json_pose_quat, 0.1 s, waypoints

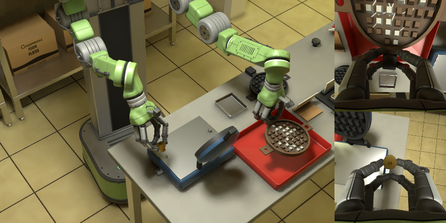R 600 -151 178, 51 14 -85, 32 -95 3, 22, tips 19 -19 146, 18 19 146, -18 6 142, -18 -5 142. L 633 278 109, 5 0 -100, 16 -99 1, 17, tips 18 17 145, 18 -16 145, -18 -22 145, -18 19 145. Base. Camera 1483 -592 1390, -60 33 -73, 48 88 0
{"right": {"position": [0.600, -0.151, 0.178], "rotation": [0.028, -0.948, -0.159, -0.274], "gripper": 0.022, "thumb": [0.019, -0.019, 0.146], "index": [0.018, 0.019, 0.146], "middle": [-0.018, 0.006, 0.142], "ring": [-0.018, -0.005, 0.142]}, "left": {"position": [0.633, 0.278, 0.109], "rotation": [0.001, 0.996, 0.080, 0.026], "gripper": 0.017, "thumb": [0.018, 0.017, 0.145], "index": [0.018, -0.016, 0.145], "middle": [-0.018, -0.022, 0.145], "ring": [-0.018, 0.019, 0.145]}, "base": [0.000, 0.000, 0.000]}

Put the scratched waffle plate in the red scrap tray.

{"right": {"position": [0.599, -0.152, 0.179], "rotation": [0.029, -0.948, -0.159, -0.275], "gripper": 0.007, "thumb": [0.019, -0.001, 0.139], "index": [0.018, -0.007, 0.135], "middle": [-0.018, -0.004, 0.137], "ring": [-0.018, 0.006, 0.137]}, "left": {"position": [0.634, 0.278, 0.105], "rotation": [0.000, 0.996, 0.086, 0.023], "gripper": 0.003, "thumb": [0.019, -0.012, 0.128], "index": [0.018, 0.024, 0.118], "middle": [-0.018, 0.028, 0.114], "ring": [-0.018, -0.025, 0.117]}, "base": [0.001, 0.001, -0.001]}
